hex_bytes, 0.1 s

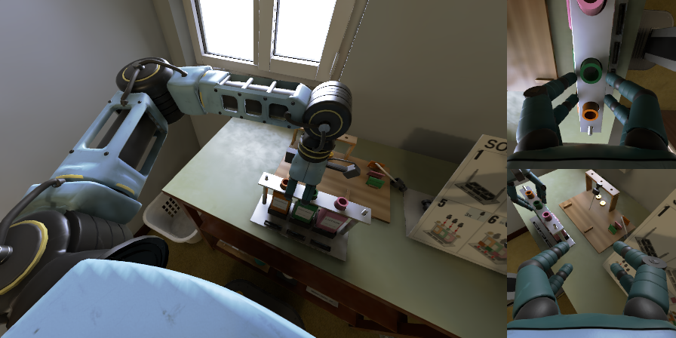R 425 257 100, -35 64 68, 89 0 46, 60, tips 19 -38 131, 19 38 131, -19 38 131, -19 -38 131. L 114 367 235, 1 100 0, -41 1 -91, 38, tips 19 27 131, 19 -27 131, -19 -27 131, -19 27 131. Base. Camera 508, 0 77 64, 100 0 0

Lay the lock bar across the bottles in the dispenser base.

8008008008008008007768008008008008008008008008008008008008008008008008008009C18008238058007DF8028007E0801800823803800800800
